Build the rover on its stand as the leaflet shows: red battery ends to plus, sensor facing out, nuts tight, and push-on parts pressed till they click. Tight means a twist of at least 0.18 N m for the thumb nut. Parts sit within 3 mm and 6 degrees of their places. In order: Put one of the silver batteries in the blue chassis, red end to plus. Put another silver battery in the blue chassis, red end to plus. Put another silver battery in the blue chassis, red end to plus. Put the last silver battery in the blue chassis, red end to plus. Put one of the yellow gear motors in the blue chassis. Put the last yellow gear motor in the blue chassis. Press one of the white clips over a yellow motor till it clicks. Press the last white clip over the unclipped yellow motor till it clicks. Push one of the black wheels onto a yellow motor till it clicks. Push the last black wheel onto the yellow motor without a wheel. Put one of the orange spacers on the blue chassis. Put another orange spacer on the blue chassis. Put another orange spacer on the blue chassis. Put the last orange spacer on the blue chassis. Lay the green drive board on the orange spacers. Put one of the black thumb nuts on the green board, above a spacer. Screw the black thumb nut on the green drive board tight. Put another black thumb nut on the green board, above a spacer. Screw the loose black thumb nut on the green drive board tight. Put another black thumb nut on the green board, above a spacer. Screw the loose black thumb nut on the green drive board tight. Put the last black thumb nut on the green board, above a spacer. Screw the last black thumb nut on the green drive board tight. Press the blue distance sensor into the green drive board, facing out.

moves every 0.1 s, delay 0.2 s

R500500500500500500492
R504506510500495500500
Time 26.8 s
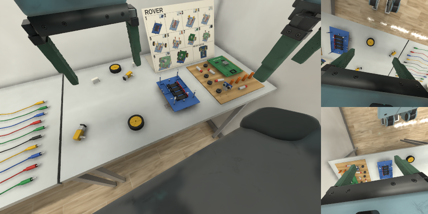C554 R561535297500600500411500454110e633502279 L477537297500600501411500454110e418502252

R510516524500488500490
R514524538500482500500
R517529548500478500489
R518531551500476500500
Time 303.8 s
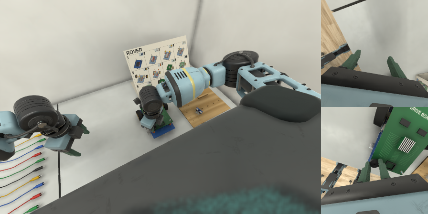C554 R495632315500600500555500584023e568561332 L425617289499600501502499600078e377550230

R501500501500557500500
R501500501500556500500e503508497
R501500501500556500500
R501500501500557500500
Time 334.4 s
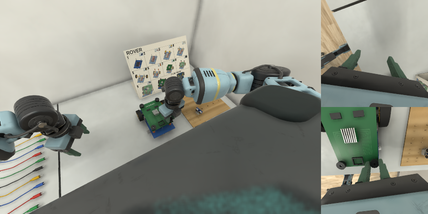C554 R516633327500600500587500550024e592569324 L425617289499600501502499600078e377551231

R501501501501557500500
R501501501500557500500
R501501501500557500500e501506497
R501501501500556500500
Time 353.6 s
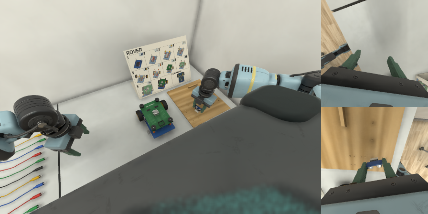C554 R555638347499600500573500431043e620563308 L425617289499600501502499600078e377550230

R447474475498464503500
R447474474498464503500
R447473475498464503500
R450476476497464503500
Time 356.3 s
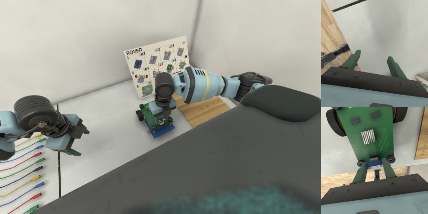C554 R504628323496599490588508547043e584576324 L425617289499600501502499600078e377551230

R500501503
R501501504
R501501505
R501501505
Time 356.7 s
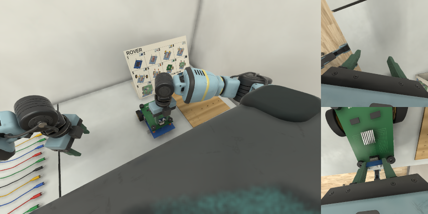C554 R504629323496599489588508547043e584576324 L425617289499600501502499600078e377551231

R501501505502500500500
R501501504505501499500
R500502502507501498500
R500502501508500497500e495497503
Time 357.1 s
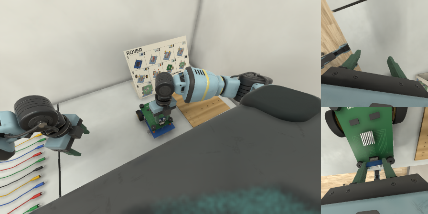C554 R505629324496599489588508547043e584576324 L425617289499600501502499600078e377551231

R499501500507500498500
R499501499506500499500
R499500499
hold
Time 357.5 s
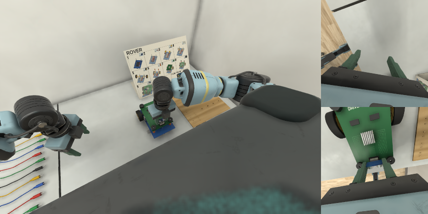C554 R504630323499600499588501547043e582576325 L425617289499600501502499600078e377551230

hold
R500502500
R500505500
R500506500
R500507500
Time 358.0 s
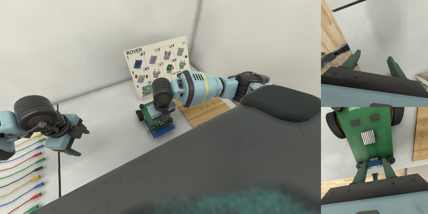C554 R504630323500600501588500547043e582576325 L425617289499600501502499600078e377551230

R500508500
R500509499
R500509500
R500509500500500500500
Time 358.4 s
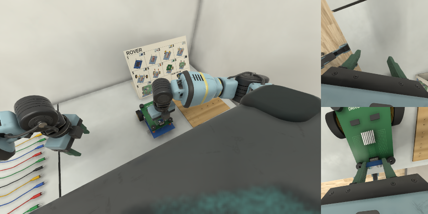C554 R504630323500600502588500547043e582576325 L425617289499600501502499600078e377551231

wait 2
R500504500
R500500500500500500510
R500500500500500500509
R500499499
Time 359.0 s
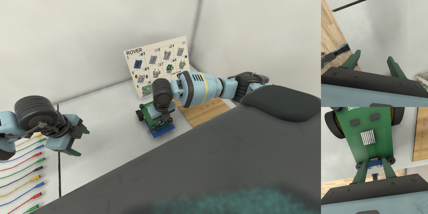C554 R504630323500600502588499547043e582576325 L425617289499600501502499600078e377551231

hold
R500498500
R502489501
R507479502500500500503
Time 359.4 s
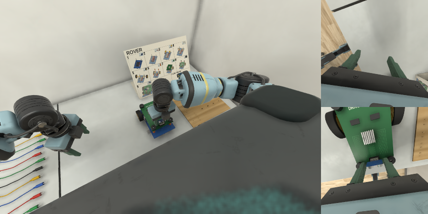C554 R504630323500600502588499547052e582576325 L425617289499600501502499600078e377550230

R523475505
R539477508500500500505
R552480510
R556484511
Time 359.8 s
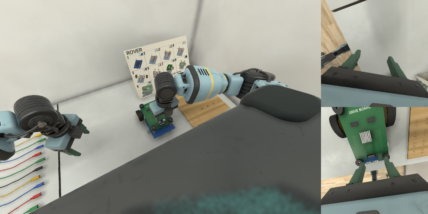C554 R509623324500600502588499547055e587572325 L425617289499600501502499600078e377550230

R556486511
R553487510499500500503
R544489509
R533491507
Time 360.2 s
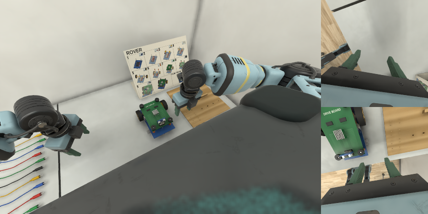C554 R533615328499600502588500547057e609562317 L425617289499600501502499600078e377550230

R518496504
R505499501
hold
hold
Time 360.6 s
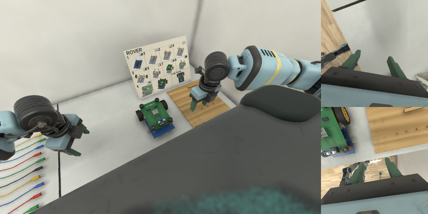C554 R547611331499600501588500547060e622554309 L425617289499600501502499600078e377551230

hold
hold
hold
hold
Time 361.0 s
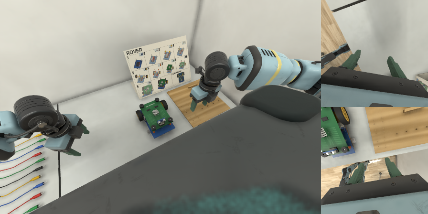C554 R547611331499600501588500547060e622554309 L425617289499600501502499600078e377550230

hold
hold
hold
hold
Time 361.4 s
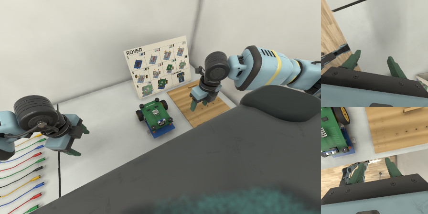C554 R547611331499600501588500547060e622554309 L425617289499600501502499600078e377550230

hold
hold
hold
hold
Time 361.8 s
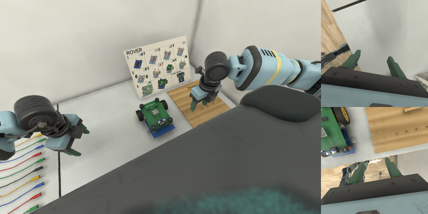C554 R547611331499600501588500547060e622554309 L425617289499600501502499600078e377550230

done
